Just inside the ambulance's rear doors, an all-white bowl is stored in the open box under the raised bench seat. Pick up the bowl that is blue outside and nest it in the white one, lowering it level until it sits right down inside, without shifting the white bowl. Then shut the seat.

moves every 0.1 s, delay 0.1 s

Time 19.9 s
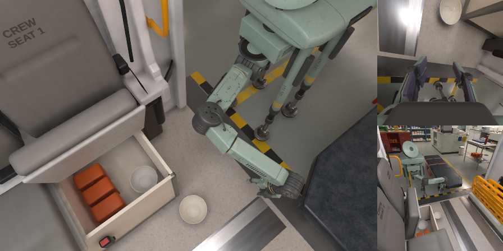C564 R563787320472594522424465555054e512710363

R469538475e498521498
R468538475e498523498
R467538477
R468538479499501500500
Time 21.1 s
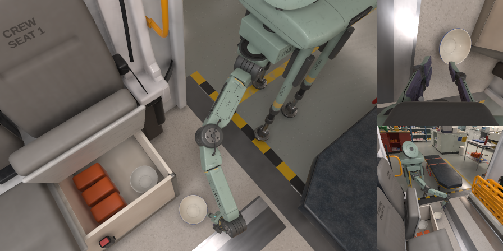C564 R521838295473594522427465558039e515744360

R496509500
hold
hold
hold
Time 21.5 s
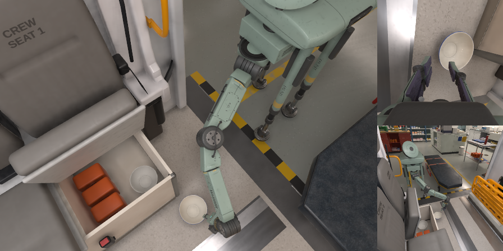C564 R518843295473594522427466559039e516747361

R499507501
R496515503
R494525506
R492531507
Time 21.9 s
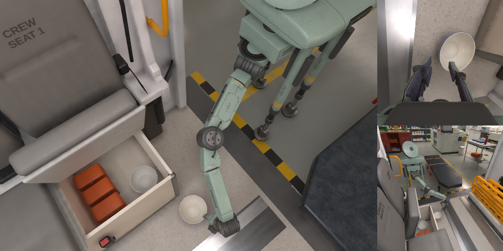C564 R518845295473594522427466559039e516749361

R492531507
R493526506
R495520504
R496515503
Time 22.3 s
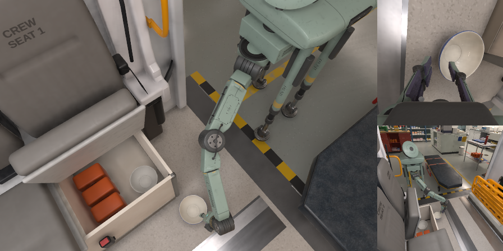C564 R514859298473594522427466559039e518756362

R498508502
hold
hold
R500500500500500500460
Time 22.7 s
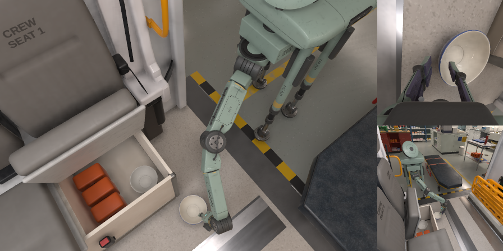C564 R513863299473594522427466559039e519759363

hold
hold
hold
hold
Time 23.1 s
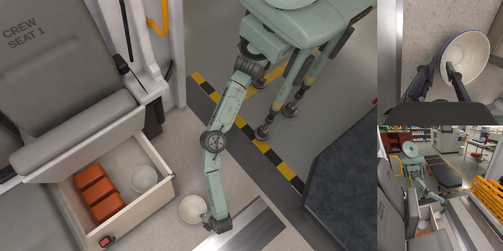C564 R513863299473594522427466559027e519759363

hold
hold
hold
hold
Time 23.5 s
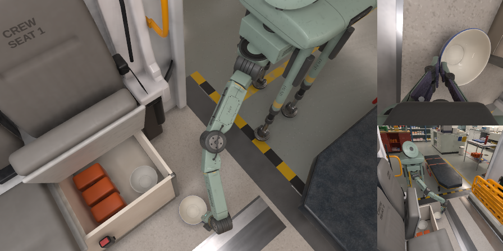C564 R514863299473594522427466559004e519759363

hold
R499492499
R499483499
R497469498
R496458497501500501500
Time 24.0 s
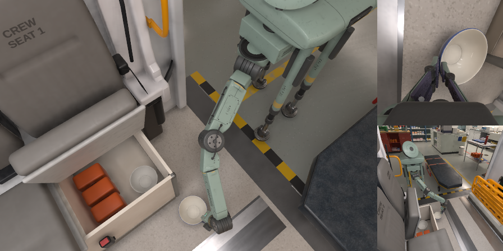C564 R513861299474594521427466559004e517756363

R494450494
R493448493
R492448493502500501500
R491446493
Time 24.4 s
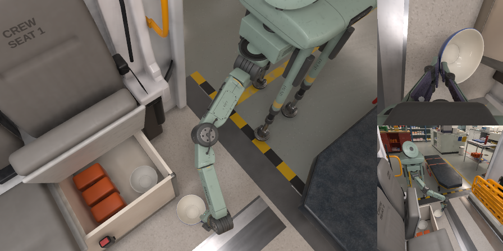C564 R511843297474594521427466559005e510744364

R491446493
R490448493
R489448492
R489449493
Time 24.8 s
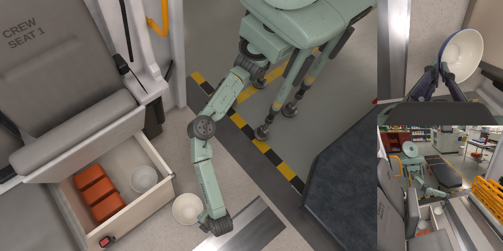C564 R507817293473594522427465559005e506731364

R489447493
R489448493
R488449494
R487448495
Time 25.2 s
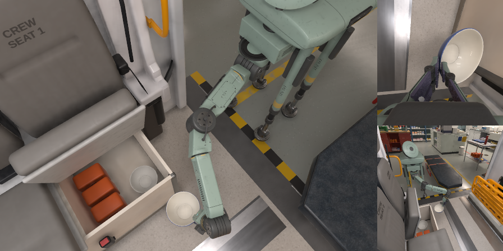C564 R502795290473594522427466559005e506720365

R488449497
R487448498500501501500
R487452502
R488458506500502501500
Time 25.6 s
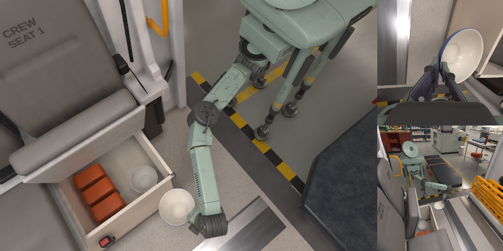C564 R496772289474594522427466559005e508710366

R491473509
R494487510501502500500
R497495507
hold
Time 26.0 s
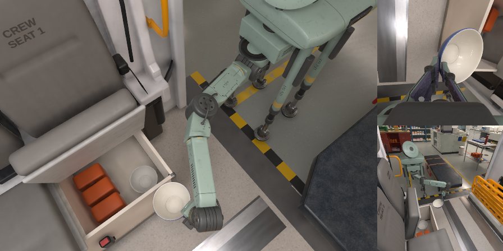C564 R493760292474594522429466561005e506704369

hold
hold
R494496504501502502500
R486492510502504503500
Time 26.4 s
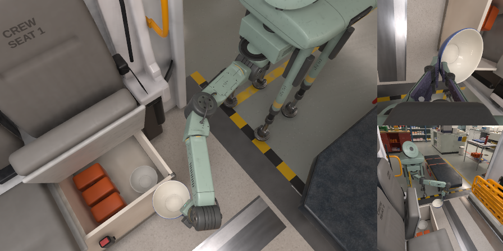C564 R492759293475594523429466562005e505704369

R476488516503506504500
R469487520504508505500
R463490524505510505500
R463495524505510504500
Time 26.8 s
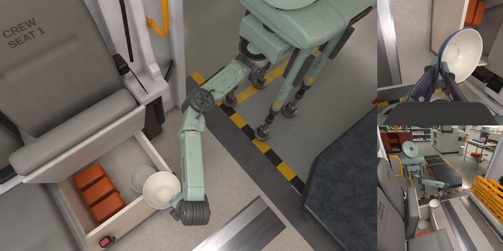C564 R480755300472591530438459567005e503702372

R463501524504510504500
R463506524503510504500
R464513524503510503500
R466518523503509502500
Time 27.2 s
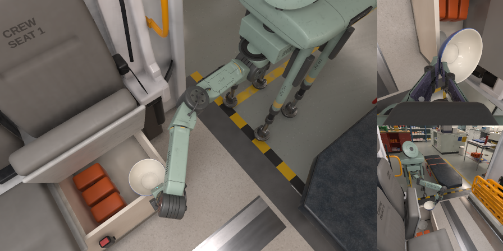C564 R466756310473589537450454573005e498703376

R468523521502509502500
R471526519501508501500
R474529518501508501500
R475531519501508501500
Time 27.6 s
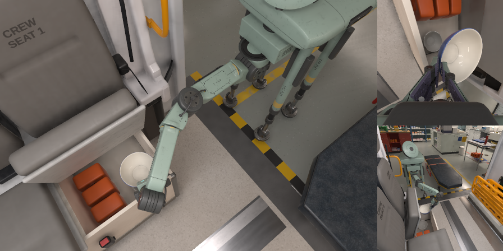C564 R450767320478588543462452579005e493709379

R476532519500507501500
R477533519500506501500
R478534519500506500500
R480534517500506500500
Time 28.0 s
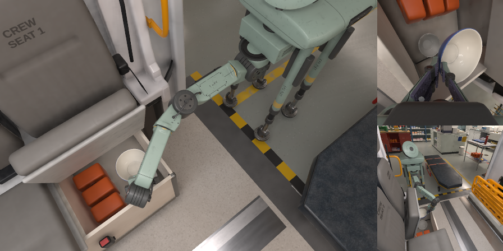C564 R441781327482588545470452582005e489717382

R482535516499507500500
R486538514497508500500
R490540509495508500500
R494542504493509499500
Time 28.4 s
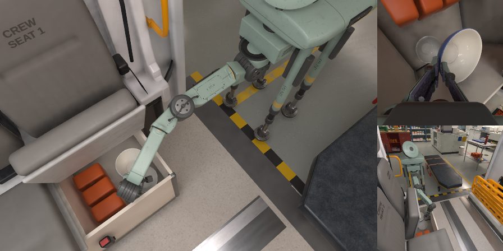C564 R432799335488590543480456587005e487727384

R498543499492510499500
R501544496490511499500
R504543493489511500500
R504541493490510500500
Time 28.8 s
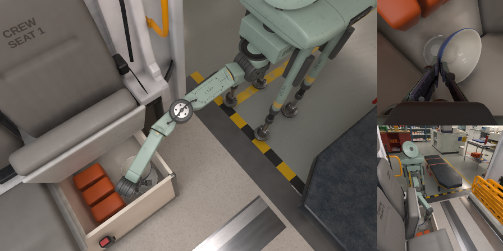C564 R432819335496595531494469595005e486738386

R504536493492508500500
R502530495494506500500
R502521497496503500500
R502515498498502500500
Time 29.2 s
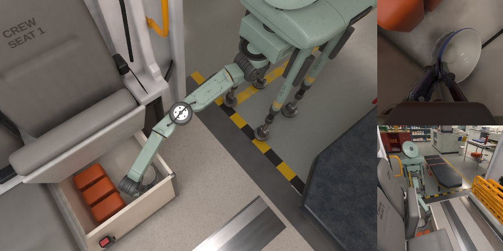C564 R433835332499598520505480598005e487746388

R500511499
R501511498499500501500
R500510498498500501500
R500511499498500500500
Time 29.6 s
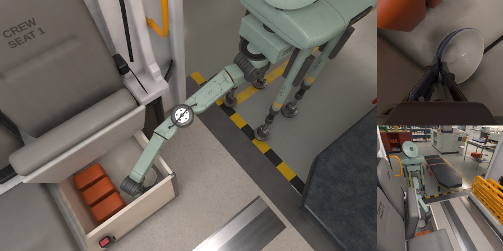C564 R434840331499599517506484598004e488750387

R500512499498500500500
R500511498497500500500
R500511499497500500500
R501513500497500500500
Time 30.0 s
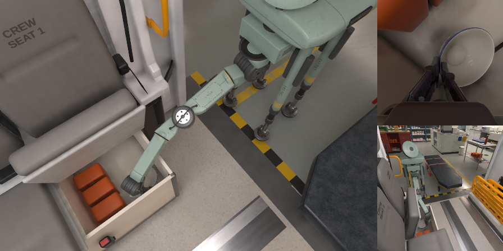C564 R433844330499599513506487599004e489752387

R501513501
R501513503499500500500
hold
hold
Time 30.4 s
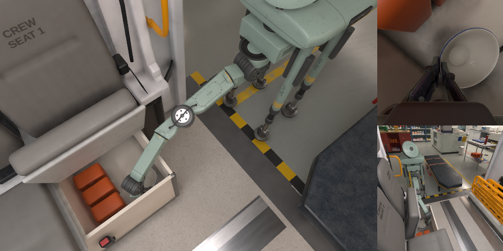C564 R433844329499599510506490599004e489753388

R501514505
R501516506
R502518507
R502520508
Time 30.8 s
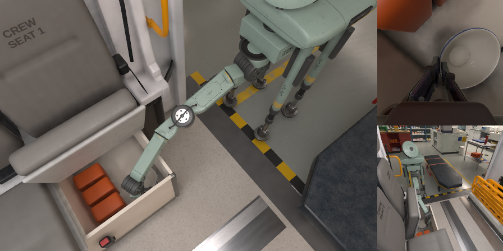C564 R433845329499600510506491599005e489753388

R502520508
R502514504
hold
hold
R502505500
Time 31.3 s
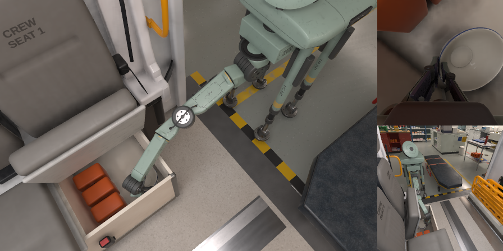C564 R433848331499599511506489599006e489755388

R501504500
R501503500
R501503499498500499522
hold
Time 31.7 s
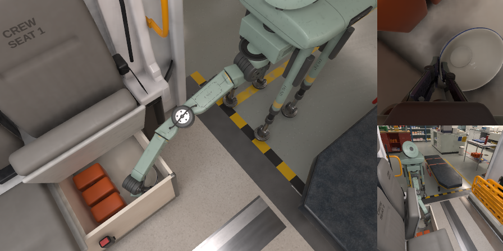C564 R433848331499599511506489599006e489754388

hold
hold
hold
hold
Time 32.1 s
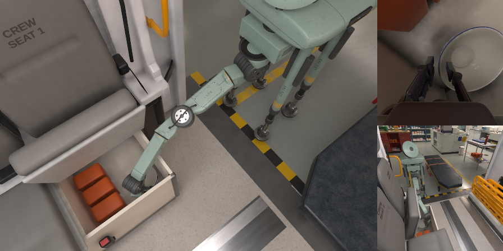C564 R433849331499600510506490599028e489755389

hold
hold
R499492499500499500500
R498483498
R494470496500497501500
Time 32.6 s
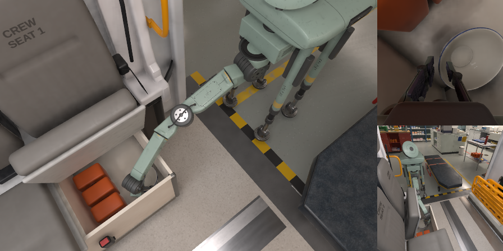C564 R433846331499600509505491599028e488754390

R492461495501495501500
R489452494501494501500
R489450492500493501500
R489449490500493501500
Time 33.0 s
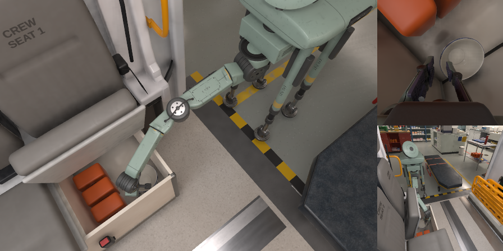C564 R429828328497599510498490599028e484744392

R489448489500494502500
R491450488500497503500
R493450487500499504500
R496450484499504506500
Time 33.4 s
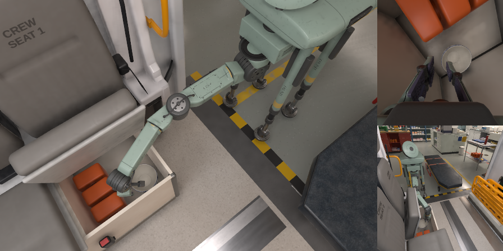C564 R425806323492599509491490599028e484733389

R498450482498508507500
R502454482497512507500
R504459483497515507500
R507464484496516507500
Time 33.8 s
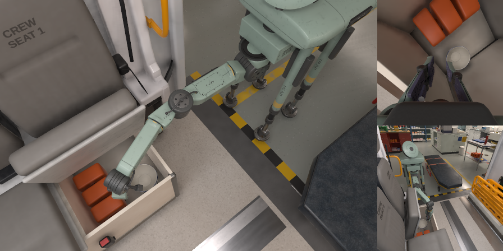C564 R425785316483598508507493600028e486722386

R508469486496516507500
R507470488495517507500
R508471488494517506500
R508472490494516506500
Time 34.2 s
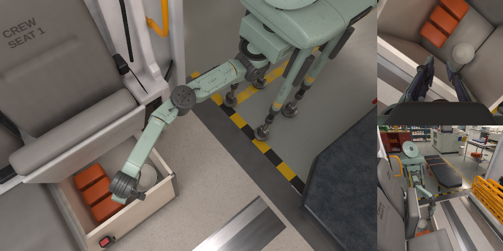C564 R428771309475597506531502595028e488714384

R509472490494516505540
R508470491493516505540
R508469493493516506540
R509467495493515506540
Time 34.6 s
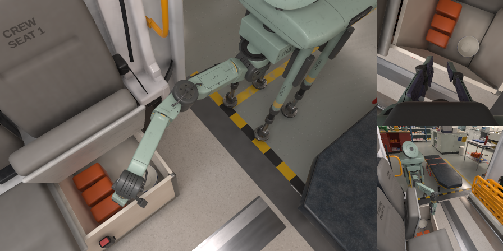C564 R432757305468595504553515583034e490707385

R509464496492515505540
R508458497491516505540
R507457499491515505540
R507454502491514505540
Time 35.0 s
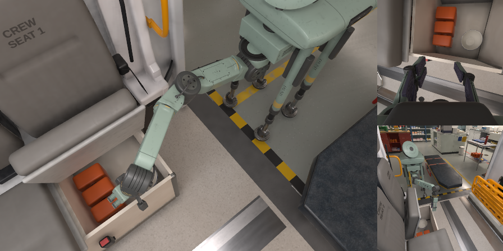C564 R435743304461592501567528568064e491697387

R506451504490514505540e504479510
R506448506490514505538e502484509
R504447509490515505500e503485509
R501449512490515504500e503486508
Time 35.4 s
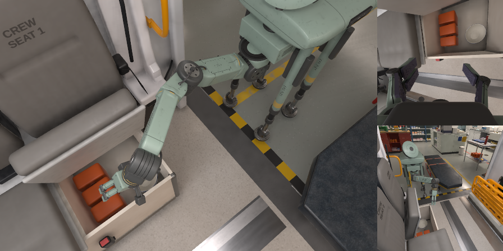C564 R438721305454589497577542547099e493688391

R500450513489514503500e504485509
R498454515489514503500e503487509
R497457516489514503500e503489507
R495462517489514502500e503487507
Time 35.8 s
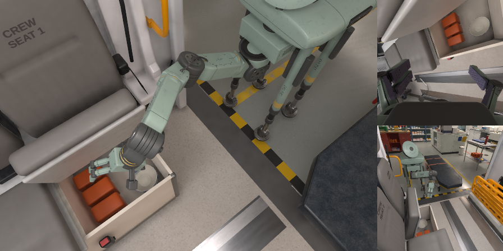C564 R438697312447585493583553518120e494682395

R493465518489515501500e504488507
R492469518489515500500e502492505
R491473519489515500500e501494505
R490476519490514500500e501494506
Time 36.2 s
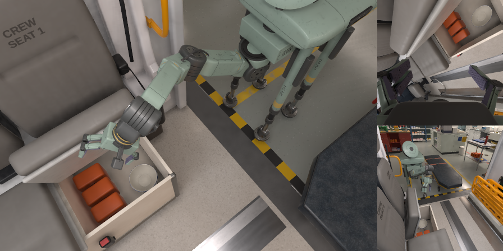C564 R435682320445583490583554490120e495678398

R489477519490515500500e502495505
R489479520489515499500e500496504
R488482520489514499500e499497504
R486483521490515499500e500498503
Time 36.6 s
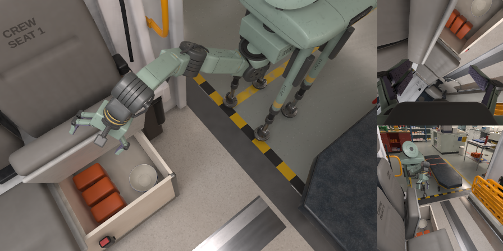C564 R431673327443582490579551466120e496675401

R486483521490515499500e501498501
R486485521490515499500e501499502
R484486523490515499500e501498502
R483486525490514499500e502497501
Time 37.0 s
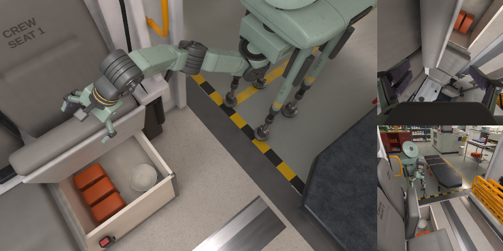C564 R424665338443581490568540439120e496674402

R482488525491512499500e503498499
R485492520495508499500e503498499
R489496514498505500500e501498500
R494498507e500500501
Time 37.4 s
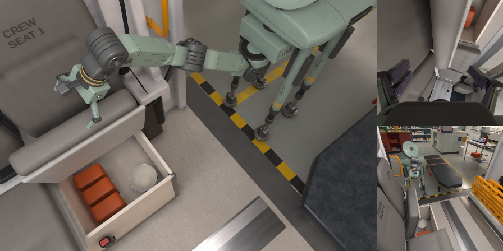C564 R417661347443581489559531426120e497673402

Re500501500
R500500500
R500500500500500500500
hold
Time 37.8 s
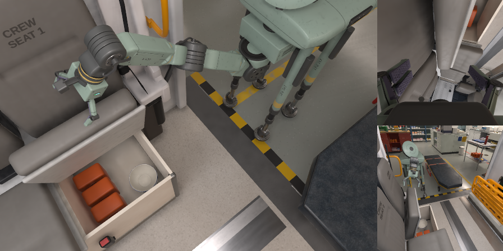C564 R416661349442581490557531424120e497673402

hold
hold
R500504500e500505500
R500512500e500512500
R500520500e497520502
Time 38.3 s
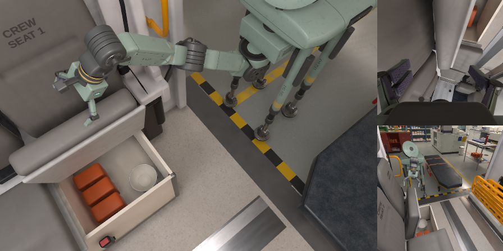C564 R416661349442581490557531424120e497674402

R500525500e491527507
R500524501e492525506
R500522500e497523503
R501519500e501519500
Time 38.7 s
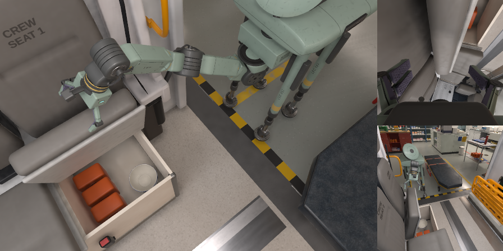C564 R416671349442581490557531424120e494684404

R500519500e502518499
R500520500e501520499
R500519500e501520499
R500516500e506515496
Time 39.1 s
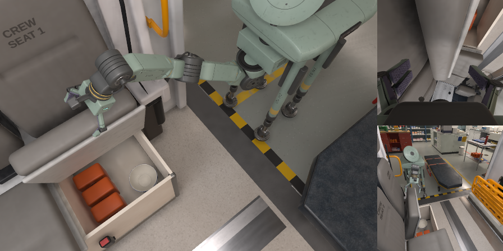C564 R416680349442581490557531424120e494693404

R500509500e512507492
hold
hold
hold
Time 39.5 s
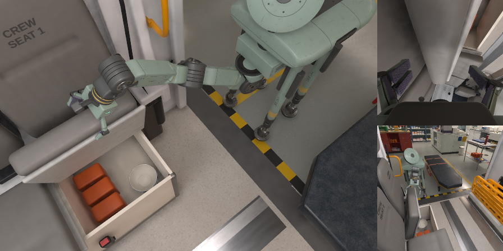C564 R416684349442581490557531424120e498697402

hold
R499501500
R497506500
R495512500
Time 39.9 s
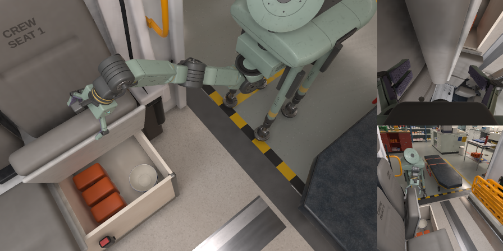C564 R416684349442581490557531424120e497697402

R491518501499500500500
R490521501
R489524501499500499500
R490522500
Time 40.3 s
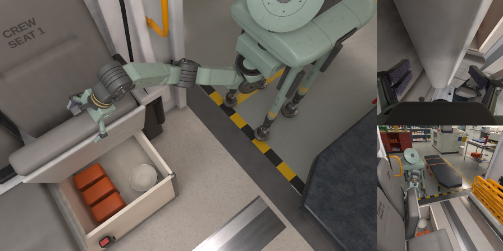C564 R412691349442581489557531424120e490703407

R491519501
R493514501
R496508501
hold
